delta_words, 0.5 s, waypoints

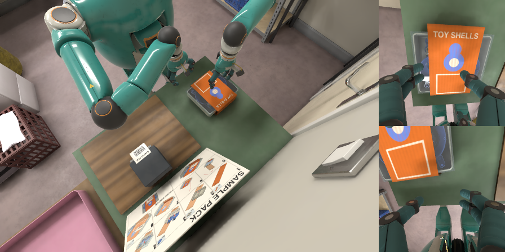R -52 674 459, 12 99 8, -80 14 -58, 70, tips 0 -45 146, 12 43 147, -12 43 146. L 109 670 426, -8 99 -8, -76 -11 -65, 70, tips 0 44 145, 12 -43 147, -12 -43 146. Base. Camera 759, -3 95 31, 100 4 0

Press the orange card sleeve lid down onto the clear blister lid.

R right 14 up 6 near 30 tipnear 6 ccw 4 tipleft 8 open 1t500500500i500501500m500500500 L right 10 down 3 near 8 tipnear 2 ccw 1 tipleft 3 open 1t500500501i500500500m500500500
